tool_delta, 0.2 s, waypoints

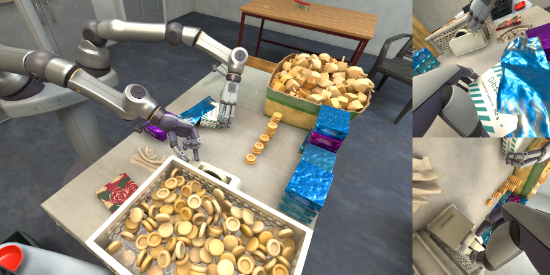R -25 547 461, 43 39 -82, 76 33 56, 11, tips 17 28 137, 25 74 138, 6 36 98, -11 31 89. L 89 628 780, -17 99 -3, 6 4 100, 106, tips 16 19 132, 29 -125 132, 5 -122 134, -18 -118 133. Camera 657, 3 70 71, 100 -4 0

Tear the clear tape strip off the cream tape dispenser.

R504502502500500501499t500500500i500500500m500500501r500500500 L500500501500500500500t499494502i500513505m500503500r500500500
